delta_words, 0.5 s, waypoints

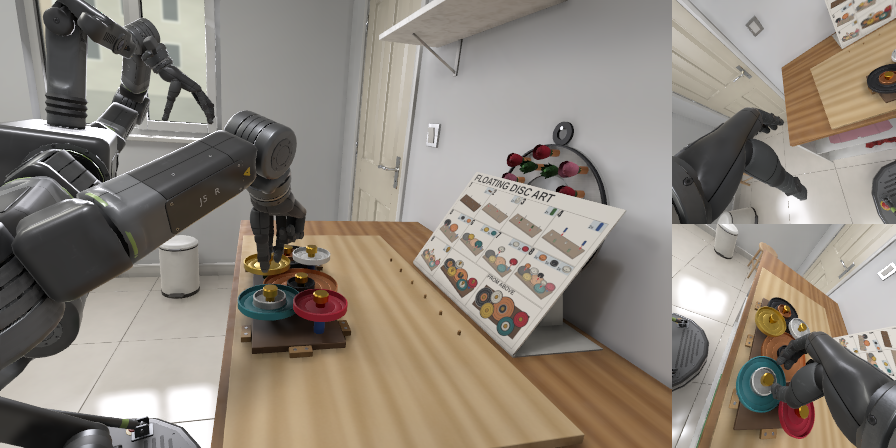R -97 231 570, 0 100 0, 11 0 99, 30, tips 15 24 124, 24 69 125, 6 69 125, -10 40 66, -22 39 59. L -414 23 1060, 0 100 0, -89 0 -46, 96, tips 15 12 123, 21 -106 124, 4 -106 125, -13 -107 122, -28 -104 102. Base. Camera 372, 2 27 96, 100 -7 0

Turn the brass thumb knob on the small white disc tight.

R right 12 up 95 near 21 tipnear 1 close 1t500500500i500500500m500500500r500499500l500500499 L right 0 B500500500
